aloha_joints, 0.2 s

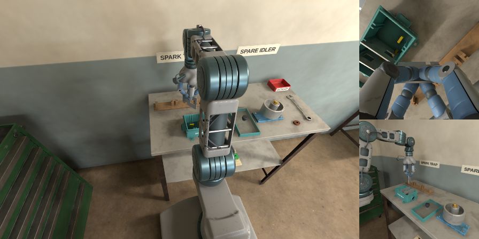R joints -1 3 8 95 0 77 5, 587 -16 157, 1 0 -100, 99 -14 1, 4, tips 0 -11 156, 11 0 156, 0 12 157, -12 0 156. Torso joints 540. Base. Camera 17 148 650, 65 -13 -75, -20 -98 0
[-0.010, 0.058, 0.140, 1.652, -0.001, 1.345, 0.093, 0.02, 0.000, -0.011, 0.156, 0.011, 0.000, 0.156, 0.000, 0.012, 0.157, -0.012, 0.000, 0.156, 0.540, 0.000, 0.000, 0.000]

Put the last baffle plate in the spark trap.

[-0.058, 0.134, 0.021, 1.792, 0.006, 1.324, 0.390, 0.00, 0.000, 0.013, 0.140, -0.025, 0.000, 0.127, 0.000, -0.025, 0.127, 0.022, 0.000, 0.130, 0.540, 0.000, 0.000, 0.000]
